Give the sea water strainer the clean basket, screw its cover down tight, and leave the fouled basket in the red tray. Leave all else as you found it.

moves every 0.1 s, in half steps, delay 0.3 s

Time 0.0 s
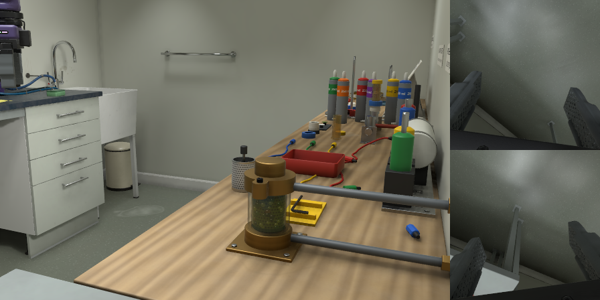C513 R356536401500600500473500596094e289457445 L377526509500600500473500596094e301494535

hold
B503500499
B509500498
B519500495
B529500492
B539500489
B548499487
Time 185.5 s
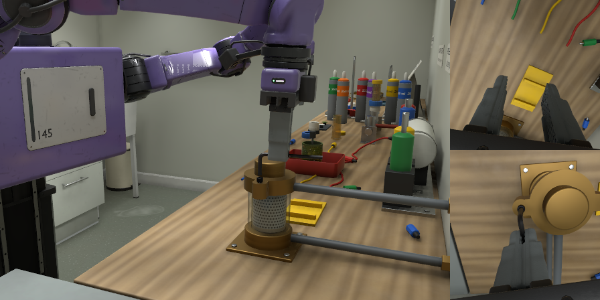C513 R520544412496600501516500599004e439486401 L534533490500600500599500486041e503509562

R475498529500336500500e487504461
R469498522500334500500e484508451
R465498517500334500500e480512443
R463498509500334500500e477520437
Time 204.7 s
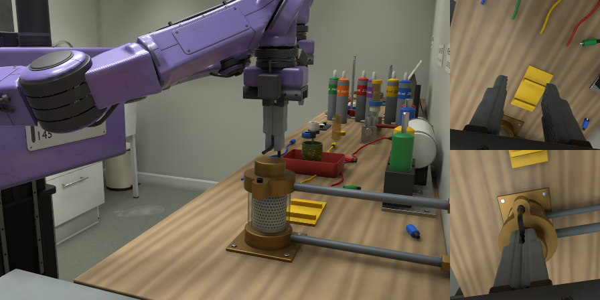C513 R521545431502600504593500463004e448518396 L534533490500600500599500486041e503509562

L500498500
R500490500e500492500 L500488500e500490500
R500474500e500476500 L500472500e502474499
R500454500e500456500 L500454500e500456500
R500444500e500446500 L499446498e500446500
R498448501e500446500 L499448498e500446500
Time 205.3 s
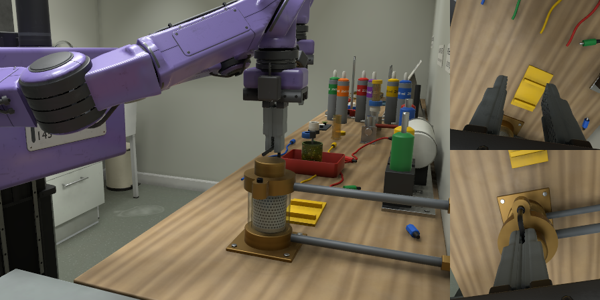C513 R521545431502600504593500463004e448518396 L534533490500600500599500486041e503509562

R500462500 L499462498
hold
hold
hold
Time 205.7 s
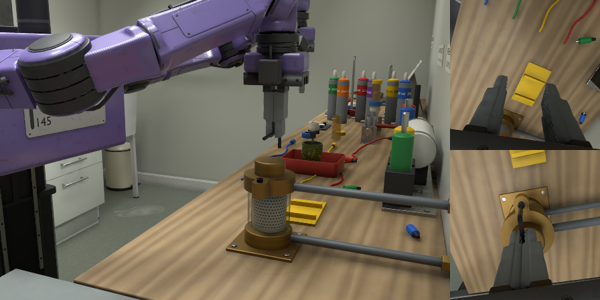C513 R521538431502600504593500463004e448511396 L534526490500600500599500486041e503502562

hold
hold
R494504505
R488510511
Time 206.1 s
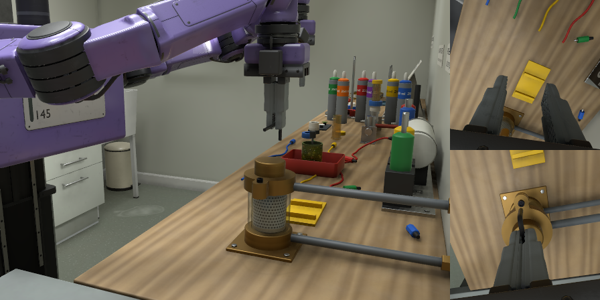C513 R521536431502600504593500463004e448509396 L534523490500600500599500486041e503500562

R485520513
R486526515
R489526509
R494522505
R497514503
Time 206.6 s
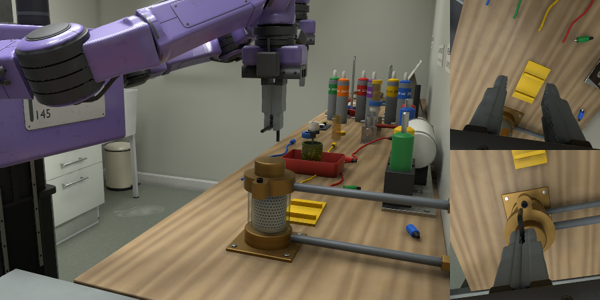C513 R520537432502600503593499463004e447510395 L534523490500600500599500486041e503500562

hold
hold
hold
hold
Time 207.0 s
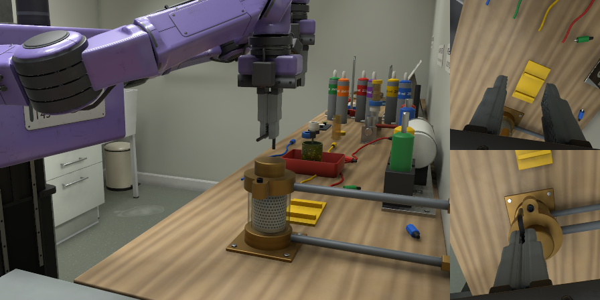C513 R519540433502600503593500463004e447512394 L534523490500600500599500486041e503500562

R503502497501502502500
R505506493501504502500
R508512491501506502500
R511518488502508499500
R509518489502508499500
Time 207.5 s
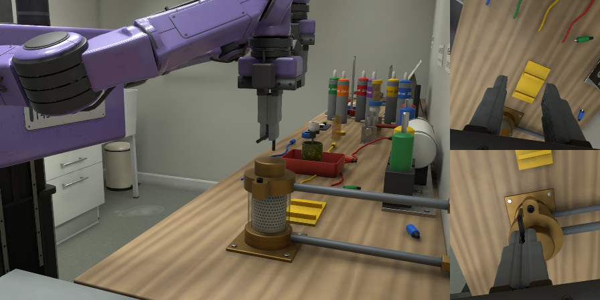C513 R519541433502600504593500463004e447512394 L534523490500600500599500486041e503500562

R506516489
R502514493
R500512497500502500500
R499510498
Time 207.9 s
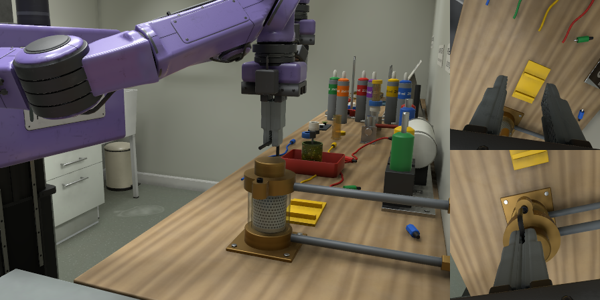C513 R520543431502600504591500459004e447513394 L534523490500600500599500486041e503500562

R500508500
hold
hold
R500502500
